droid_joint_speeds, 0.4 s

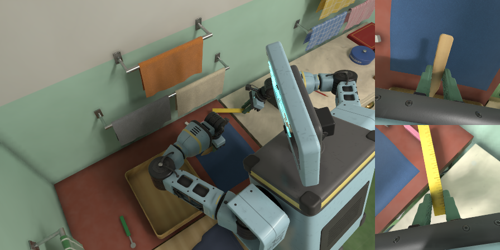R joints 85 62 -82 110 74 -49 -2, 503 -239 59, 32 40 -86, 77 -64 -1, 23. L joints 102 24 -92 108 -100 87 -11, 421 60 92, -1 0 -100, -100 8 1, 21. Torso joints 445. Base. Camera -16 511 1220, 45 -32 -83, -61 -79 -3

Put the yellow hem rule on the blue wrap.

[0.00, 0.00, 0.00, 0.00, 0.00, 0.00, 0.00, 0.88, -0.18, -0.32, -0.11, -0.38, -0.18, -0.14, -0.02, 0.91, 0.000, 0.000, 0.000, 0.000]
